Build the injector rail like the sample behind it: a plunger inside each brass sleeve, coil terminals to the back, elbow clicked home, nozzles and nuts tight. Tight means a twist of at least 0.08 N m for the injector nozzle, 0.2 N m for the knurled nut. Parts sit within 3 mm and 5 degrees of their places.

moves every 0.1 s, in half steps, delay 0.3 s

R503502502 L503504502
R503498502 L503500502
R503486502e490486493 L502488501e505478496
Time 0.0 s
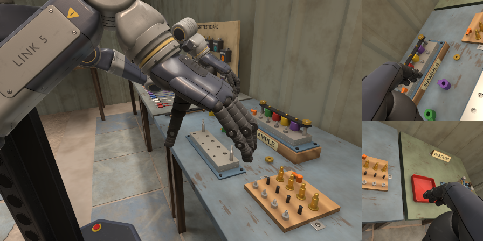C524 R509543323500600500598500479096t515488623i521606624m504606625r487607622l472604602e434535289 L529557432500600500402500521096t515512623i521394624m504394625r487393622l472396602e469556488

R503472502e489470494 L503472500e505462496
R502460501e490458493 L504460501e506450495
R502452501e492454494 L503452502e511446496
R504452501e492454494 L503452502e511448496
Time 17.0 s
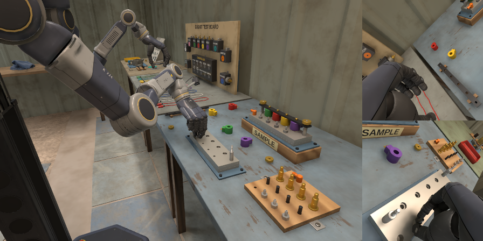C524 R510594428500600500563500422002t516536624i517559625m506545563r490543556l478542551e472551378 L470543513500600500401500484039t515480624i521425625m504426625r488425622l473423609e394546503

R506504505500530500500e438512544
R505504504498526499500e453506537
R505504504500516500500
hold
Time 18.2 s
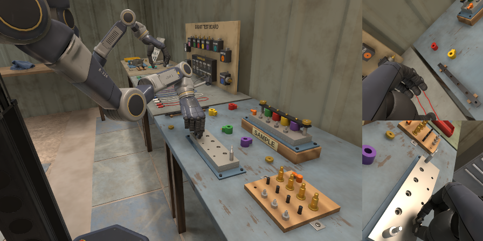C524 R510594429499600500536500407003t516535624i516561625m506545563r490543556l478542551e463550390 L470543513500600500401500484039t515480624i521425625m504426625r488425622l473423609e394546503

R504504498500400500500
R506504499500392500500t500497500m500500502r500498502l500499501
R504504501500390500500m500499507r500497503l501497503
R503504502500390500500m500498504r500497503
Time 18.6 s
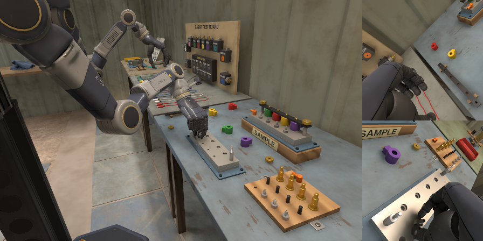C524 R511594429500600500578500438008t516531624i516564625m506545563r490543556l478542551e458558377 L470543513500600500401500484039t515480624i521425625m504426625r488425622l473423609e394546503

R503502502500390500500t499499500i499500500m500499504r500500505l501499505
R504502501500392500500m500499504r500500504
R506504499501394498500i499501500m500499504l500500503e471508449
R504504501503394500500r500500502l500500502e502500450
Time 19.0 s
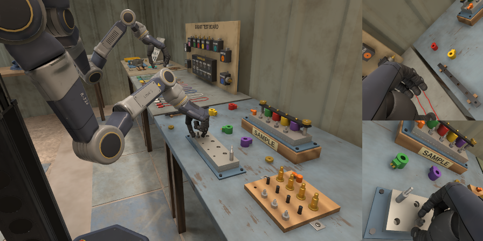C524 R511594429499600500599501516009t516529624i516564625m506543568r490540560l479539554e449565360 L470543513500600500401500484039t515480624i521425625m504426625r488425622l473423609e394546503

R504504501502394501500m500500502r500500502l500500502e527494460
R504504501500394500500r500500502
R503506500499392502500m500501502r500500502l500500502
R503506500500390503500r500500502
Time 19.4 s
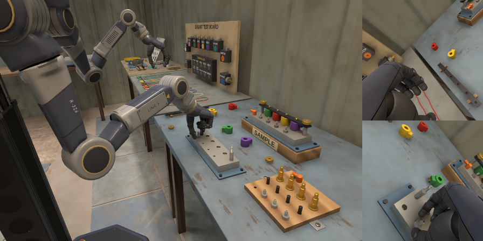C524 R511594429500600500558500581010t515529624i515565625m506542572r490540564l478539558e452565351 L470543513500600500401500484039t515480624i521425625m504426625r488425622l473423609e394546503

R504506498500388503500
R504504498500386503500l501500500
R506504499499386502500
R506504499500388500500
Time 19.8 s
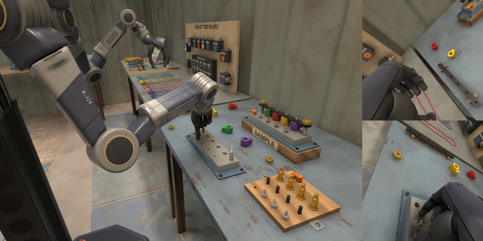C524 R510594429500600500480500598010t515529624i515565625m506543574r490540566l478539560e470557351 L470543513500600500401500484039t515480624i521425625m504426625r488425622l473423609e393546503

R506504502502390501500
R508506503502390501500
R510504503500422500500m500500501
R509504502499466502500
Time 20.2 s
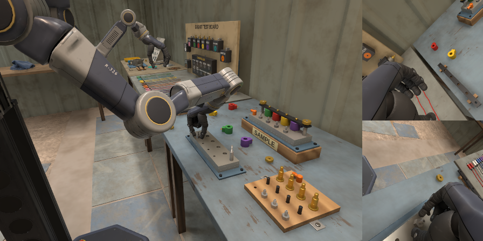C524 R510594429500600500414500551010t515529624i515565625m506543574r490540566l479539559e488542364 L470543513500600500401500484039t515480624i521425625m504426625r488425622l473423609e393546503

hold
hold
hold
hold
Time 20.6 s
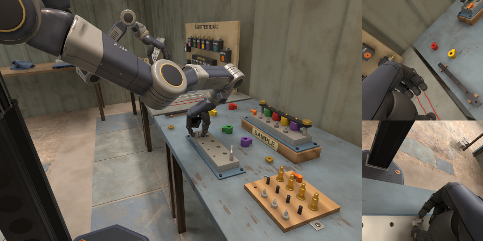C524 R510594429500600500401500517010t515529624i515565625m507543574r490540566l479539559e491534374 L470543514500600500401500484039t515480624i521425625m504426625r488425622l473423609e393546503

hold
R505508504
hold
hold
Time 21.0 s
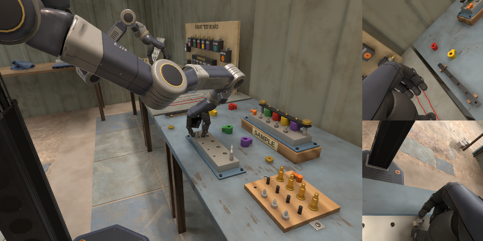C524 R510594429500600500402500517010t515529624i515565625m507543574r490540566l479539559e491534374 L470543513500600500401500484039t515480624i521425625m504426625r488425622l473423609e393546503

Rt500502500i500498500
Rt500505500i500495500
R508506503500500500500
Rt500505500i501495500
Rt500499500i501495500
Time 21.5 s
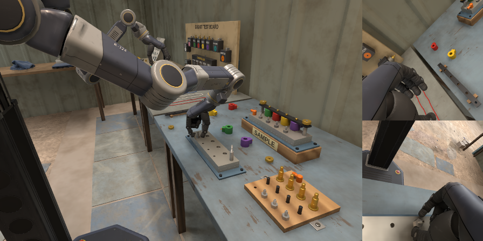C524 R510594429500600500402500518008t515531624i515564626m507543574r490540566l479539559e491534374 L470543513500600500401500484039t515480624i521425625m504426625r488425622l473423609e393546503

Ri501495500
Ri500496500
Rt500508498i500495498m500500499r500500499
Rt501514497i502490496m500500497r500500497l500500498
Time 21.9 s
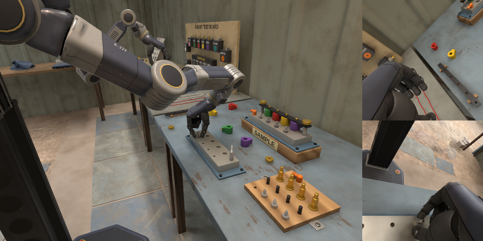C524 R510594429500600500402500518005t515531625i516558626m507543574r490540566l479539559e491534374 L470543513500600500401500484039t515480624i521425625m504426625r488425622l473423609e393546503

Rt502519494i503485493
R509506502500502500500m500500497r500500497l501500497
R506506502500532500500t501516495m500500497r500500497
R504504501500578500500m500500497r500500497l501501497e469568407
R503504500500604500500m500500497r500500497
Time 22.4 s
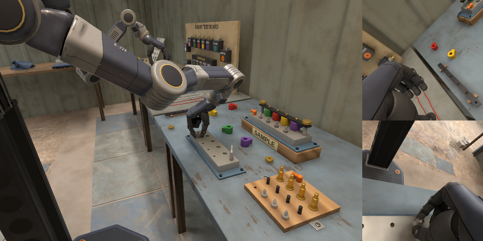C524 R510594429500600500402500518001t515534624i517557625m507543572r490540563l479539557e491534374 L470543513500600500401500484039t515480624i521425625m504426625r488425622l473423609e393546503

R503504500502610501500
R504504501502612501500t505516495m500500497r500500497l500500498
R504504501500612500500
R504504501500612500500
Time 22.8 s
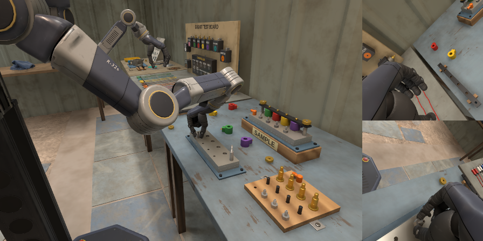C524 R510595429500600500435500576001t512534624i517557625m507543568r491540560l479540554e482548357 L470543513500600500401500484039t515480624i521425625m504426625r488425622l473423609e393546503

R504504501500612500500m500500497r499501498l500501498
R503504500500610500500
R503504500500606500500
R502502501500606500500t506516495i502485495m500501499r500502499l500501499e424522516
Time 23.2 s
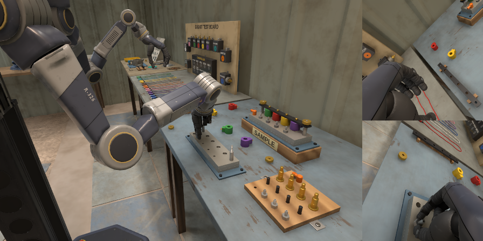C524 R511595429500600500514500599002t513534624i517557625m507543566r490540558l479540552e461561350 L470543513500600500401500484039t515480624i521425625m504426625r488425622l473423609e393546503

R502504501498606499500e439516529
R502504501498606499500e461508539
R502504501497608500500e490498544
R502504501497612500500
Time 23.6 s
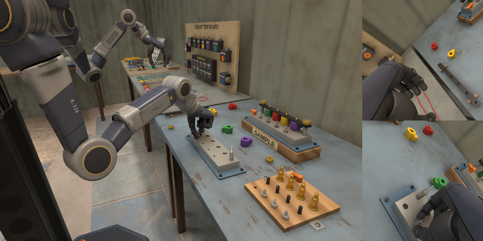C524 R511594429499600500581500559002t514534624i517558626m507544563r490542556l478542551e448566354 L470543513500600500401500484039t515480624i521425625m504426625r488425622l473423609e394546503

R503504502498612499500
R503504502498612499500
R503504502497612500500
R503504502496612502500
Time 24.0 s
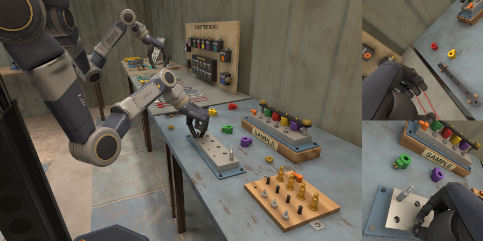C524 R511595428499600501598501480002t515534624i517558626m507544563r490542556l478542551e452563366 L470543513500600500401500484039t515480624i521425625m504426625r488425622l473423609e394546503

R503504502496612502500
R502504504497586500500
R502504504497542500500
hold
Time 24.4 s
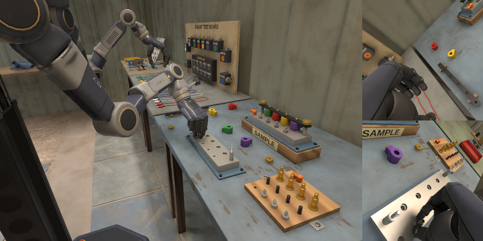C524 R511595428500600501551501414002t515534624i517557626m507544563r490542556l478542551e460553386 L470543513500600500401500484039t515480624i521425625m504426625r488425622l473423609e393546503

hold
hold
R503504502499496502500t502508497i500492497
Rt499500500i500499500
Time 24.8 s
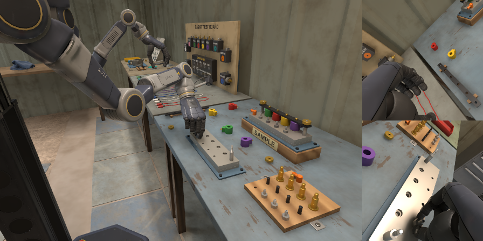C524 R510595428500600500533500406002t515534624i517557626m507544563r490542556l478542551e462550390 L470543513500600500401500484039t515480624i521425625m504426625r488425622l473423609e394546503

R503504502500494500500t500498500i500501500
R503504502500484500500t500497500i501503500
R503504502500452500500t500496500i500503500
R504504501502420501500t500495500i499506500m500500502r500499502l500499501
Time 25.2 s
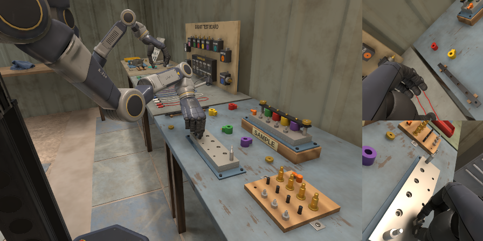C524 R511594428500600500536500407004t515533625i516559626m507544563r490542556l478542551e462550390 L470543513500600500401500484039t515480624i521425625m504426625r488425622l473423609e394546503

R503504500500400500500t500498500i499505499m500499505r500497503l501497503
R502504501500392500500i499503500m500499504r500499506l501498505
R503504502500390500500i499501500m500499507r500499504l500499504
R503504502500390500500r500500503
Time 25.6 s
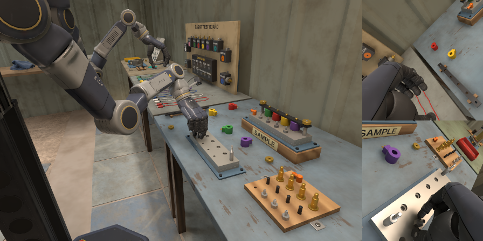C524 R511595428500600500578500438011t515528625i516564626m507544565r490541558l478540552e457558377 L470543513500600500401500484039t515480624i521425625m504426625r488425622l473423609e394546503

R502504501500390500500m499500505r500500502l500500503
R504504501500392500500r500500502
R504504501501394498500m500500502r500500502e475510449
R504504501501394498500i500499500r500500502l500500502e504502451
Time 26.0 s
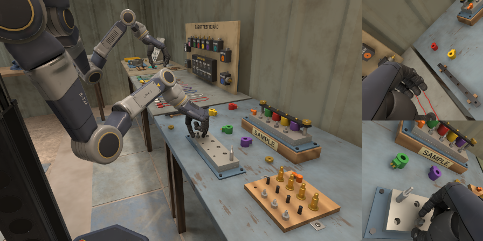C524 R510595429499600500599501516011t515529624i515566626m507543572r490540562l478539556e448565361 L470543513500600500401500484039t515480624i521425625m504426625r488425622l473423609e394546503

R503504500500394500500r500500502e524496461
R504504501500394500500m500501501r500500502l501500501
R503506500499392502500
R503506500500388503500
